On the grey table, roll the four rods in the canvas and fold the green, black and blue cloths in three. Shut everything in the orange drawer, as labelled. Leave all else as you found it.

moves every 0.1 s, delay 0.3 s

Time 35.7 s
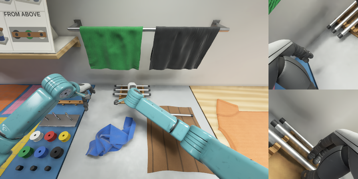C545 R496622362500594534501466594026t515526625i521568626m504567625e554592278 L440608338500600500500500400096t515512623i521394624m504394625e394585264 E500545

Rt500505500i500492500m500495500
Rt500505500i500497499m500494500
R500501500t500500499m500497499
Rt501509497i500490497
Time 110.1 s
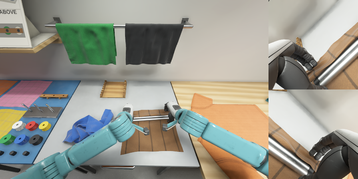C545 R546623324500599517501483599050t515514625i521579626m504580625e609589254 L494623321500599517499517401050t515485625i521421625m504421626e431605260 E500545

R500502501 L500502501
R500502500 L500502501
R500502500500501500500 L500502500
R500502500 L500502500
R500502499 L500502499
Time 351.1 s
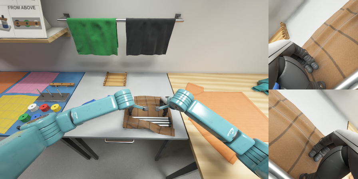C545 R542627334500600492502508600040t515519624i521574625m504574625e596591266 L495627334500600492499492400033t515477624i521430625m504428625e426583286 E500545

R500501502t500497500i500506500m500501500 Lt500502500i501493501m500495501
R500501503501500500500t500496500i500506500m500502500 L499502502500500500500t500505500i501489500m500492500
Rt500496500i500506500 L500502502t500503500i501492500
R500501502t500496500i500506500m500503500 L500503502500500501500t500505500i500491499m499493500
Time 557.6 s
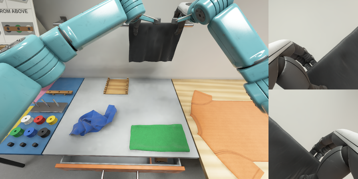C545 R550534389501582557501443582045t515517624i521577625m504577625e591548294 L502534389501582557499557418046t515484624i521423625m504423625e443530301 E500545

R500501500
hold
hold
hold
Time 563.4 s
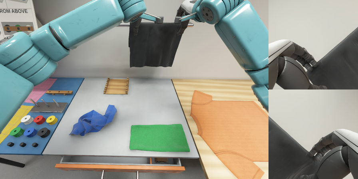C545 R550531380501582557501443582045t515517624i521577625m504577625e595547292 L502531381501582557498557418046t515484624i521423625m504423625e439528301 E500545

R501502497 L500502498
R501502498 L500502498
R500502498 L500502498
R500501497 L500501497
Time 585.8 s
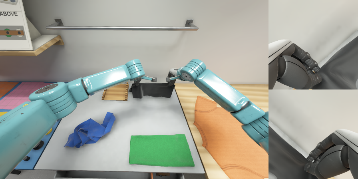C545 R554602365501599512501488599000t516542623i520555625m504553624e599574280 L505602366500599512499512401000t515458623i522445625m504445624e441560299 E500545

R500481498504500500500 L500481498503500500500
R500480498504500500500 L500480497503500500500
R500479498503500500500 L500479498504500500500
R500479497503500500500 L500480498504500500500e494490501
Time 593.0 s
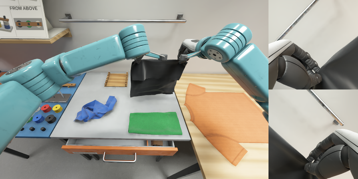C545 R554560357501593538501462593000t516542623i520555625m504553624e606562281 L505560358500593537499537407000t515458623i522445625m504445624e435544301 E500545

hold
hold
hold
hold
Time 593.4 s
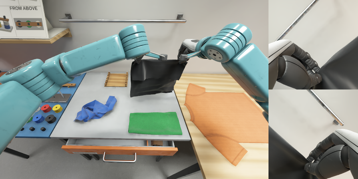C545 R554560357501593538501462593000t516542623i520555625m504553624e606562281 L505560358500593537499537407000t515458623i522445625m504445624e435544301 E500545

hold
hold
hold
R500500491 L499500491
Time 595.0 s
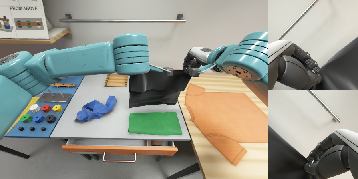C545 R553559335500594535501465593000t516542623i520555625m504553624e612562276 L504559336501594535499535406000t515458623i522445625m504445624e431538301 E500545

R500503487498500500500 L500503486497500500500e500491499
R500504488497500500500e503496499 L500504487497500500500e501493499
R500504488497500500500e505493498 L500504488497500500500e501493499
R500504489497500499500e505493498 L500505489e501494499
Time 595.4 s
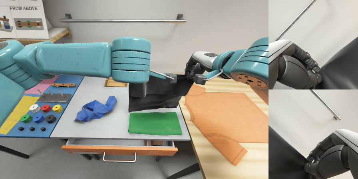C545 R553560328500594533501467594000t516542623i520555625m504553624e613562274 L503560329501595532499532405000t515458623i522445625m504445624e431532301 E500545

R500505491497500500500e504494497 L500505491498500500500e501494499
R500506493497500500500e503497497 L500506494497500500500e500494499
R500507496498500500500 L500507496e500495499
R500508499498500500500 L500507499498500500500e500495499
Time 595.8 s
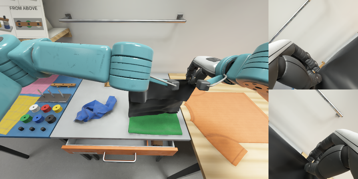C545 R553562323501596529501471596000t516542623i520555625m504553624e615560273 L503562324501596529499529404000t515458623i522445625m504445624e431529301 E500545

R500509501 L500508501498500500500e498498500
R500508503498500500500 L500508502498500500500e499500500
R500508503 L500508503
R500508503499500500500 L500508504499500500500
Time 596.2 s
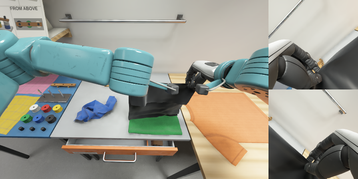C545 R553565322500597526501474597000t516542623i520555625m504553624e616560272 L503565322501597526499526403000t515458623i522445625m504445624e431527300 E500545

R500508504499500500500 L500508504498500500500
R500508506498500500500 L500508505
R500508506 L499508506499500500500
R500508506499500500500 L499508507498500500500
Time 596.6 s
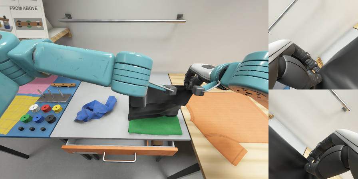C545 R553569323500597524501476597000t516542623i520555625m504553624e616562271 L503569324500597524499524403000t515458623i522445625m504445624e430528300 E500545

R500507507499500500500 L500507507
R500506508499500500500 L500506508
R500505509 L500505509
R501504510 L500504510
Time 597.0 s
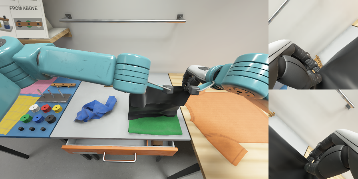C545 R553572325501598522501478598000t516542623i520556625m504553624e615563271 L503572326500598521499521402000t515458623i522445625m504445624e430530301 E500545

R501503510 L500504510
R500503511 L500503511
R500503511 L500502511
R500502512 L500502512
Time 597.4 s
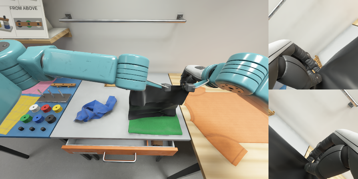C545 R553574329501598521501479598000t516542623i520556625m504553624e615564271 L503574330500598521499521402000t515458623i522445625m504445624e430532301 E500545

R500501512 L500502512
R500501512 L500501513
R500501513 L500501513
R501500513 L500500513
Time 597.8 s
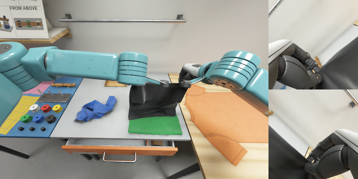C545 R553575334501598521501479598000t516542623i520556625m504553624e613565272 L504575335500598521499521402000t515458623i522445625m504445624e429533301 E500545

R501500513 L500500513
R500500513 L500500513
R500501513 L500501512
L500501507
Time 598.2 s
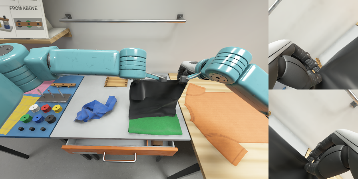C545 R554576340501598521501479598000t516542623i520556625m504553624e612565274 L504575341500598521498521402000t515458623i522445625m504445624e429533301 E500545

R500500502 L500500502
L500499500500500500500
hold
hold
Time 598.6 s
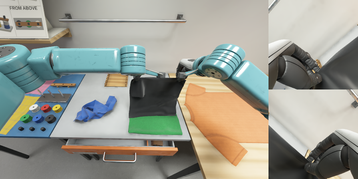C545 R553576344501598521501479598000t516542623i520556625m504553624e610565276 L504576345500598521499521402000t515458623i522445625m504445624e430534301 E500545

hold
R500500505 L500500505
R500500509 L500501509
R500501511 L500501511
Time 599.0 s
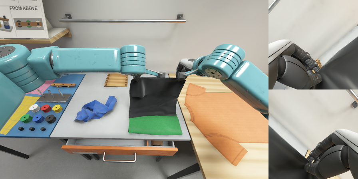C545 R553576344501598521501479598000t516542623i520556625m504553624e610565276 L504576345500598521499521402000t515458623i522445625m504445624e430534301 E500545

R501501511 L500501511
R501500511 L500500511
R500500511 L500500511
R500501511e498497503 L500501511
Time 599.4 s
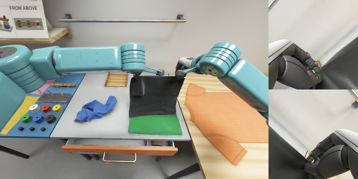C545 R553576348501598521501479598000t516542623i520556625m504553624e609565277 L504576349500598521499521402000t515458623i522445625m504445624e430534301 E500545

R500502510 L500502510
R501503510500500501500 L500504510
R500505509 L500506510
R500508508499500500500 L500508509
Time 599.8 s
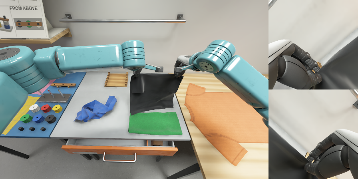C545 R554576353501598521501479598000t516542623i520556625m504553624e607565279 L504576353500598521499521402000t515458623i522445625m504445624e432535301 E500545

R500510508 L500509507
R500510508 L500510507499500500500
R500511507 L500510508
R500511507 L500511507
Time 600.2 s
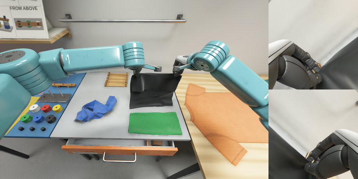C545 R554579356500598520501480598000t516542623i520556625m504553624e606565280 L504579357500598521499521402000t515458623i522445625m504445624e433537301 E500545

R500511507500500500500 L500511507
R500511507 L500511507
R500511507499500500500 L500511507
R500511507 L500511507499500500500
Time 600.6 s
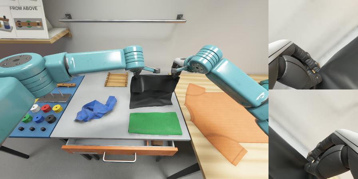C545 R554584360500598520501480598000t516542623i520556625m504553624e605567280 L504584360500598520498520402000t515458623i522445625m504445624e434539301 E500545

R500511507 L500511508
R501511507 L500511508
R501510508 L500511507
R500510508 L500511507
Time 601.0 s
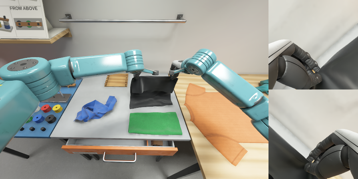C545 R554589363500598519501481598000t516542623i520556625m504553624e603568280 L504589364500598519499519402000t515458623i522445625m504445624e435542301 E500545

R500511507499500500500 L499511507499500500500e504502500
R500512507 L500511507
R500511507 L500510507
R500511507 L500511507
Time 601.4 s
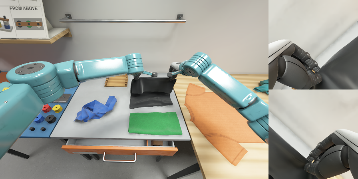C545 R554593366500598518501482598000t516542623i520556625m504553624e601570281 L504594367500598518499518402000t515458623i522445625m504445624e437545301 E500545

R500510507 L500510507
R500506504 L500506505
R500502501
hold
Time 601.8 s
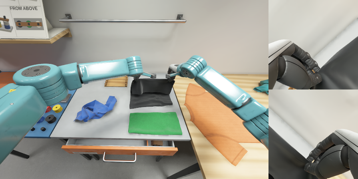C545 R554598369500598518501482598000t516542623i520556625m504553624e599571281 L504598370500598518498518402000t515458623i522445625m504445624e439546301 E500545

hold
hold
hold
hold
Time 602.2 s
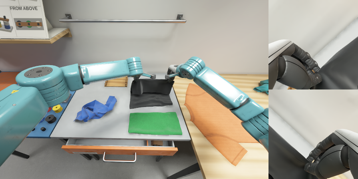C545 R554599370500598518501482598000t516542623i520556625m504553624e599572282 L504599371500598518498518402000t515458623i522445625m504445624e440547301 E500545

R500499501
R500499501499500500500
hold
hold
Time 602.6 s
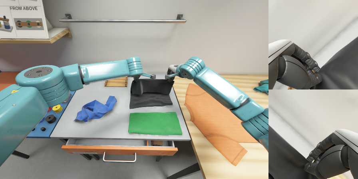C545 R554599370500598518501482598000t516542623i520556625m504553624e599572281 L504599371500598518498518402000t515458623i522445625m504445624e440547301 E500545

hold
R501502503 L500502502
R501504505 L500504505499500499500
R501505505 L501505505
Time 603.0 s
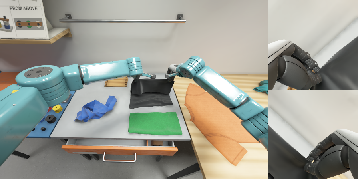C545 R554599370500599517501483599000t516542623i520556625m504553624e598571282 L504599371500598518498518402000t515458623i522445625m504445624e440547301 E500545

R500506504501500500500 L500505504
R500506502 L500506502
R500506500 L500506500
R500505498 L500505498
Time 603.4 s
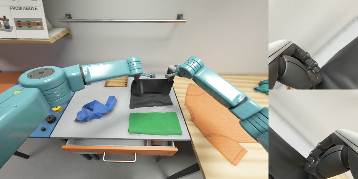C545 R554601372500599517501483599000t516542623i520556625m504553624e598572282 L504601372501599517499517401000t515458623i522445625m504445624e441548301 E500545

R500505496501500500500 L500505496501500500500
R500505493 L500506494502500500500
R500506492502500500500 L500506492502500500500
R500506491502500500500 L499505491502500500500
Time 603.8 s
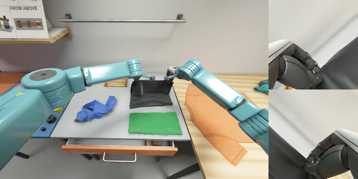C545 R554603372500598518501482598000t516542623i520556625m504553624e597573282 L504603372501599517499517401000t515458623i522445625m504445624e442550301 E500545

R500505490502500500500e508502492 L500505490502500500500
R500505489502500500500e509502492 L500506489502500500500
R500506489502500500500 L500506489
R500508488 L500507488501500500500e495501500
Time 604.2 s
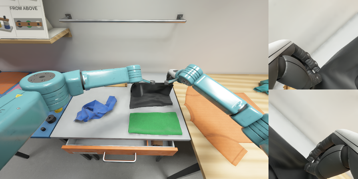C545 R554606368500598521501479598000t516542623i520556625m504553624e599575279 L504606369501598520499520402000t515458623i522445625m504445624e439551301 E500545

R500507488502500500500 L500506488502500500500
R500506488 L500506488502500500500
R500506488502500500500 L499507488502500500500
R500507488 L499507488
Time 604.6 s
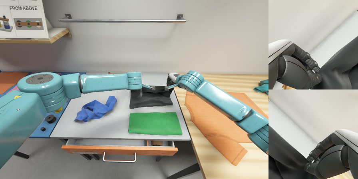C545 R554608363500597523501477597000t516542623i520556625m504553624e603577275 L504608364501597523499523403000t515458623i522445625m504445624e437553300 E500545

R500507489502500500500 L500507488501500500500
R500507489 L500507489502500500500
R499507489502500500500 L500507489502500500500
R500507489502500500500 L500507489502500501500
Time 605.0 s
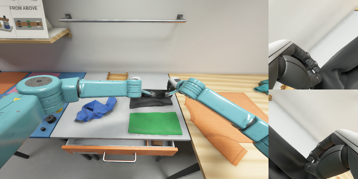C545 R554611358500597526501474597000t516542623i520556625m504553624e605579271 L504611359501597525499525403000t515458623i522445625m504445624e435555300 E500545

R500508490502500500500 L500508490502500500500
R500508490502500500500 L500508490502500500500
R500509490502500500500 L499508490502500500500e500503499
R500508490502500500500 L500508490502500500500
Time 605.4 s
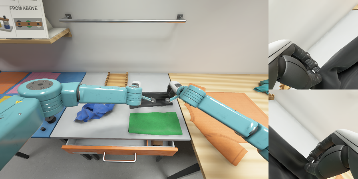C545 R554614353500596529501471596000t516542623i520555625m504553624e607581267 L504614354501596528498528404000t515458623i522445625m504445624e434557299 E500545

R500508491502500500500 L500508491502499500500
R500508491502500500500 L500509491502500500500
R500508492502500500500 L500508491502500500500
R500508492502500500500 L500507492502500500500
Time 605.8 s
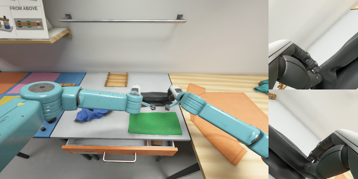C545 R553618349500595532501468595000t516542623i520555625m504553624e608583263 L504618350501595531499532405000t515458623i522445625m504445624e433559298 E500545

R500508493 L501507493
R500507494501500500500 L500507494501500500500
R500507494501500500500 L500507494
R500507494501500500500 L500507494501500500500
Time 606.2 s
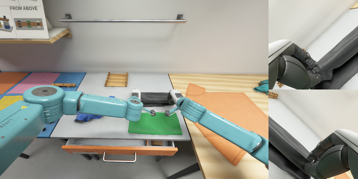C545 R553621346500594535501465594000t516542623i520555625m504553624e609585259 L504621347501594534499534406000t515458623i522445625m504445624e433562297 E500545

R500507494501500500500e502501496 L500507494501500500500
R500507494501500500500e502501496 L500507494501500500500
R500506495e501502496 L500507494501500500500
R500504497501500500500e500501497
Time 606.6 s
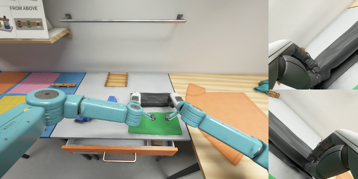C545 R553624343500593536501464593000t516542623i520555625m504553624e610587256 L504624344501593536499536407000t515458623i522445625m504445624e433565297 E500545

hold
hold
hold
hold
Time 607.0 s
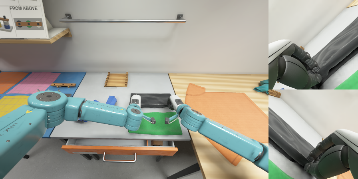C545 R553626342500593538501462593000t516542623i520555625m504553624e610587255 L504626342501593537499537407000t515458623i522445625m504445624e433567296 E500545

hold
L499500501
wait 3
R500499499499500500500t501510496i500491497 Lt502491496i499507497
R500499499498500500500t500503498i500496498m500502500 L500499500499500501500t501498499i499503499m500499500
R500499500498500500500t500495500i500502500m500505501 L500499500498500501500t500505501i499498500m500497501
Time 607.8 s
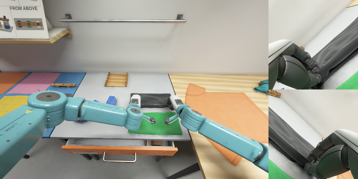C545 R553626342500593538501462593000t516542623i520555625m504553624e610587254 L504626342501593537499537407000t515458623i522445625m504445624e433567296 E500545

R500498500497501499500t499493501i500503500m500505501 L500499500t500508502i500495501m500495502
R500497499496501499500t499488502i500509501m500509502 L499498499497500500500t500512502i500491501m500492501
R499496498496500500500t500493501i500505501m500504501 L500497498496500500500t500506501i500495501m500496501
R500495497496500500500t500494500i500505500m500506500 L500495498496500500500t500505500i500495500m500496500
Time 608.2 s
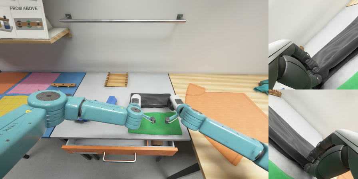C545 R553626341500594535502465594001t516540623i521556625m504556624e611587255 L504626342500594535499535406002t515461623i521444624m504443624e433566296 E500545

R500494497496500500500 L501494497496500500500i500498500e499492503
R500493497496500500500t500498500 L500493496496500500500
R500492497496500500500t500498500i500502500m500502500 L500492496496500500500t500502500i500498500m500498500
R500490496496500500500t500495500i500506500m500505500 L500490496496500500500t500505500i500495500m500495500
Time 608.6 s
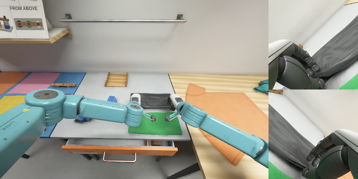C545 R553624340501596530502470596017t515531624i521563625m504563625e610585257 L504624341500595530499530405018t515469624i521437625m504437626e433565296 E500545

R500489496495500500500t500495500 L500489496495500500500t500505500m500495500
R500488496495500500500 L500487496495500500500
R500486495495500500500 L500486496494500500500
R500485495494500500500 L500486495494500501500
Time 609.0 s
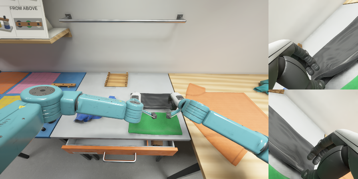C545 R553620338501597524502476597025t515527624i521567625m504567625e611583258 L504620339500597524499524403025t515473624i521433625m504433625e432562297 E500545

R500487496494500500500 L500487495495500501500
R500492498 L500491497497500500500
R500497499
hold
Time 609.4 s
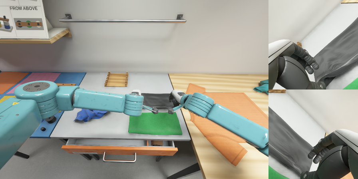C545 R553614336501599516502484599030t515525624i521570625m504569625e612581261 L504614337500599516498516401029t515475624i521431625m504431625e431559298 E500545

hold
B500501500
B498508500
B495521500
B492535500
